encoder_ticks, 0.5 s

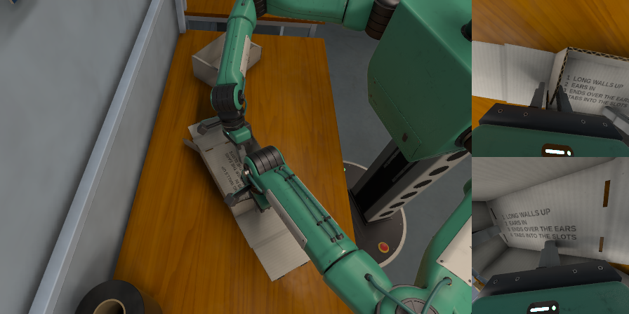R joints 83 38 -99 104 -79 60 -133, 524 -67 15, -15 41 -90, 20 -88 -43, 0. L joints 87 31 -100 107 83 -80 90, 528 91 27, 1 0 -100, 24 -97 0, 24. Torso joints 568. Base. Camera 684 395 789, -15 -52 -84, -97 24 3
2991,2476,917,3228,1145,2730,536,0,3034,2402,912,3264,2996,1140,3075,24,568,0,0,2048

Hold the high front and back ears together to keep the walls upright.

2982,2470,909,3220,1138,2726,534,0,3030,2398,911,3260,2994,1141,3069,1,567,0,0,2048
